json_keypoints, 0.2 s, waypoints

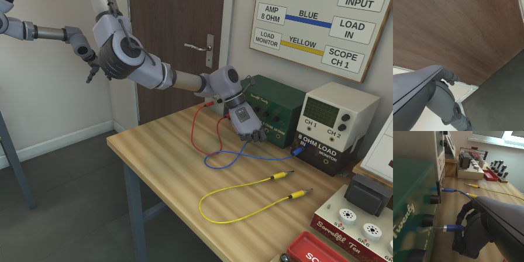R 339 -650 30, 44 -3 -90, -35 -93 -14, 2, tips 14 33 108, 22 56 109, 5 45 63, -12 43 55, -28 40 51. L 195 245 -25, -12 32 -94, -99 -11 9, 96, tips 15 12 123, 26 -105 124, 5 -106 125, -16 -106 122, -40 -102 103. Base. Camera -325 -1095 542, 56 63 -54, 76 -65 3
{"right": {"points": [286.9, -646.5, 138.0, 343.2, -639.3, 31.7, 335.5, -660.0, 28.6], "thumb": [14.3, 33.0, 108.3], "index": [21.7, 55.9, 109.2], "middle": [5.0, 44.8, 63.0], "ring": [-11.8, 43.4, 55.3], "little": [-27.7, 40.0, 51.0]}, "left": {"points": [208.9, 206.6, 87.8, 137.2, 238.5, -20.0, 252.1, 251.0, -30.2], "thumb": [15.0, 12.0, 123.1], "index": [25.9, -105.4, 124.4], "middle": [5.0, -106.2, 125.3], "ring": [-16.1, -106.3, 121.7], "little": [-39.7, -102.0, 103.2]}, "base": [0.0, 0.0, 0.000]}

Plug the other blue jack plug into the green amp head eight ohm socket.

{"right": {"points": [290.3, -646.2, 139.1, 346.2, -640.3, 32.6, 339.2, -658.8, 29.7], "thumb": [15.9, 38.8, 106.1], "index": [21.6, 51.5, 106.6], "middle": [5.0, 44.5, 63.4], "ring": [-11.6, 43.5, 55.3], "little": [-27.5, 40.0, 50.9]}, "left": {"points": [208.8, 206.6, 87.7, 137.1, 238.5, -20.0, 251.9, 250.9, -30.3]}}
